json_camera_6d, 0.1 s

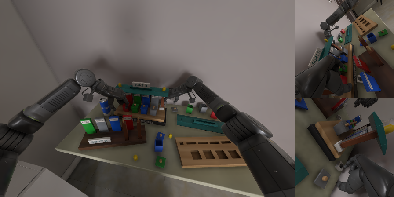R 166 22 725, 3 51 86, -100 -3 6, 29, tips 15 16 124, 15 77 125, 7 44 75, -10 40 66, -21 39 60. L -149 50 536, -1 73 68, -97 17 -19, 29, tips 15 -16 124, 15 -78 126, 6 -44 74, -10 -40 66, -22 -39 59. Base. Camera 497, 0 -81 -58
{"right": {"position": [0.166, 0.022, 0.725], "rotation": [-0.055, 0.860, -0.508, -0.998, -0.031, 0.057], "gripper": 0.029, "thumb": [0.015, 0.016, 0.124], "index": [0.015, 0.077, 0.125], "middle": [0.007, 0.044, 0.075], "ring": [-0.010, 0.040, 0.066], "little": [-0.021, 0.039, 0.060]}, "left": {"position": [-0.149, 0.050, 0.536], "rotation": [0.259, 0.658, -0.707, -0.966, 0.172, -0.193], "gripper": 0.029, "thumb": [0.015, -0.016, 0.124], "index": [0.015, -0.078, 0.126], "middle": [0.006, -0.044, 0.074], "ring": [-0.010, -0.040, 0.066], "little": [-0.022, -0.039, 0.059]}, "base": [0.000, 0.000, 0.000]}

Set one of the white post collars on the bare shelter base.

{"right": {"position": [0.143, 0.026, 0.735], "rotation": [-0.057, 0.860, -0.506, -0.998, -0.032, 0.058], "gripper": 0.030, "thumb": [0.015, 0.016, 0.124], "index": [0.015, 0.077, 0.125], "middle": [0.007, 0.044, 0.075], "ring": [-0.010, 0.040, 0.066], "little": [-0.021, 0.039, 0.060]}, "left": {"position": [-0.147, 0.080, 0.561], "rotation": [0.088, 0.688, -0.720, -0.996, 0.068, -0.057], "gripper": 0.030, "thumb": [0.015, -0.016, 0.124], "index": [0.015, -0.077, 0.125], "middle": [0.006, -0.044, 0.074], "ring": [-0.010, -0.040, 0.067], "little": [-0.021, -0.039, 0.060]}, "base": [0.000, 0.000, 0.000]}
